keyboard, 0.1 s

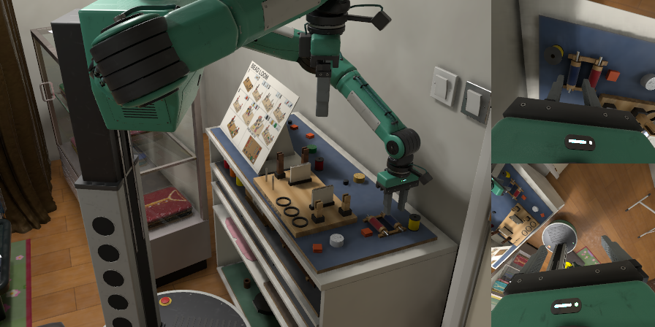R 132 353 875, 0 100 0, -14 0 -99, 110. L 407 843 1225, 1 100 -1, -93 0 -37, 38. Base. Camera 911, -1 49 87, 100 2 0

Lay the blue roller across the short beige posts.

L> f1
